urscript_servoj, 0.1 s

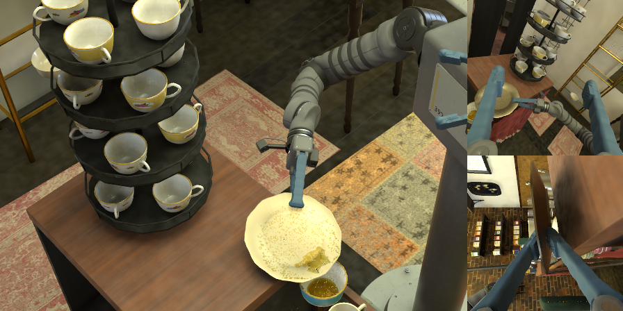R joints 30 39 -37 127 -135 42 -112, 525 -4 51, 52 84 -16, 9 -24 -97, 2. L joints 103 49 -11 133 -123 118 31, 310 170 463, 75 -63 -19, -55 -77 32, 124. Camera 1054 970 1480, -24 -62 -75, -90 43 -6
servoj([0.5312, 0.6769, -0.6507, 2.2099, -2.3565, 0.7397, -1.9623]) # right
rq_move(250) # right
servoj([1.7933, 0.8592, -0.1962, 2.3211, -2.1386, 2.0676, 0.5388]) # left
rq_move(0) # left

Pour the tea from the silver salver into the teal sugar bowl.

servoj([0.5318, 0.6753, -0.6496, 2.2113, -2.3577, 0.7385, -1.9606]) # right
rq_move(255) # right
